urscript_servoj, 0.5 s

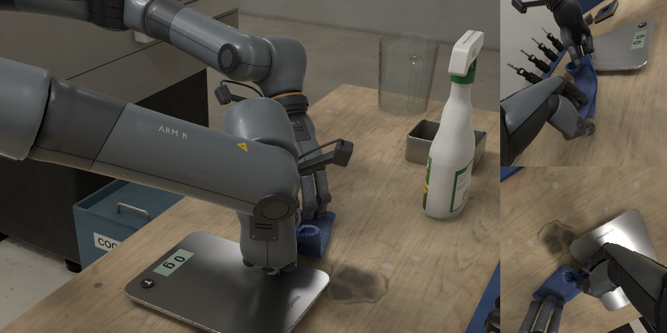R joints 79 97 -103 93 -52 55 -73, 540 -340 48, 33 78 -53, -20 -49 -85, 2, tips 17 39 123, 24 57 124, 6 57 125, -14 43 58. L joints 84 8 -73 59 97 -52 -24, 581 -221 22, 0 1 -100, -8 100 1, 39, tips 17 -19 123, 26 -74 125, 6 -75 124, -15 -75 121. Torso joints 621. Camera 323 -1056 536, 21 87 -45, 97 -24 -1
servoj([1.3771, 1.6972, -1.7896, 1.6155, -0.9150, 0.9653, -1.2715]) # right
rq_move(250) # right
set_thumb([0.017, 0.039, 0.123]) # right
set_index([0.024, 0.057, 0.124]) # right
set_middle([0.006, 0.057, 0.125]) # right
set_ring([-0.014, 0.043, 0.058]) # right
servoj([1.4623, 0.1466, -1.2791, 1.0345, 1.6870, -0.9145, -0.4237]) # left
rq_move(152) # left
set_thumb([0.017, -0.019, 0.123]) # left
set_index([0.026, -0.074, 0.125]) # left
set_middle([0.006, -0.075, 0.124]) # left
set_ring([-0.015, -0.075, 0.121]) # left
set_torso([0.621])

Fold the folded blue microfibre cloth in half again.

servoj([1.3762, 1.6966, -1.7896, 1.6135, -0.9130, 0.9657, -1.2740]) # right
rq_move(255) # right
set_thumb([0.017, 0.044, 0.122]) # right
set_index([0.024, 0.054, 0.123]) # right
set_middle([0.006, 0.054, 0.123]) # right
servoj([1.5336, 0.0120, -1.2845, 0.8357, 1.6968, -1.0234, -0.4504]) # left
rq_move(195) # left
set_thumb([0.016, -0.028, 0.123]) # left
set_index([0.026, -0.067, 0.124]) # left
set_middle([0.006, -0.067, 0.124]) # left
set_ring([-0.015, -0.066, 0.121]) # left
